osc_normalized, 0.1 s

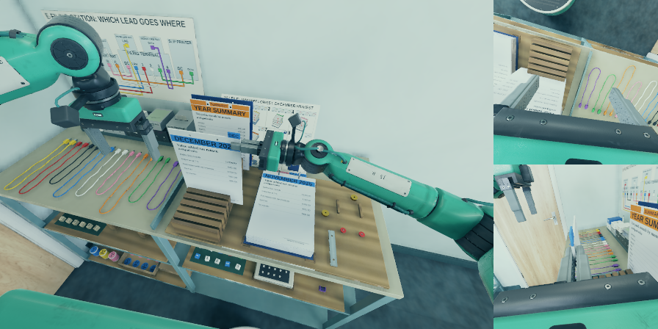R 556 110 328, 9 100 -1, 100 -9 0, 4. L 436 325 378, 0 0 -100, 0 100 0, 110. Base. Camera 137 15 679, 70 11 -70, 16 -99 0

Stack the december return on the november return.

[-0.012, -0.137, 0.030, 0.000, 0.000, 0.000, 1.00, -0.002, -0.002, 0.001, 0.000, 0.000, 0.000, -1.00, 0.000, 0.000, 0.000]
